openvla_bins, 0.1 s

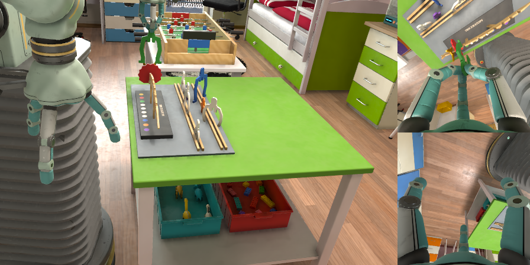R -220 20 584, -9 86 51, 2 -51 86, 142, tips 0 -82 147, 71 41 147, -71 41 147. L -170 -376 1269, -9 86 50, 20 51 -84, 1, tips 0 9 145, 5 -6 144, -5 -7 143. Base. Camera 650, 9 -86 -51

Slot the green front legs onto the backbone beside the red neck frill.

128 128 128 128 128 128 255 128 128 128 128 128 128 128 128 128 127 138 133 128 128 127 64 128 128 128 128 128 128 128 128 128 128 128 128
